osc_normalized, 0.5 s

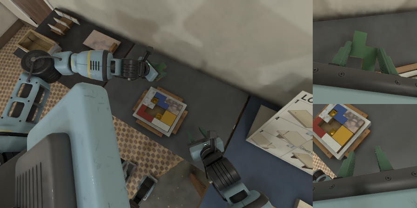R 487 -194 100, 45 55 -71, 77 -63 0, 44. L 679 92 73, 59 -22 -78, -36 -93 -1, 58. Base. Camera 370 -159 746, 21 24 -95, 52 -85 -10

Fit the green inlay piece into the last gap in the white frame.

[0.000, 0.000, 0.000, 0.000, 0.000, 0.000, 0.21, -0.338, -0.142, 0.002, -0.008, -0.006, -0.550, 0.12, 0.000, 0.000, 0.000]
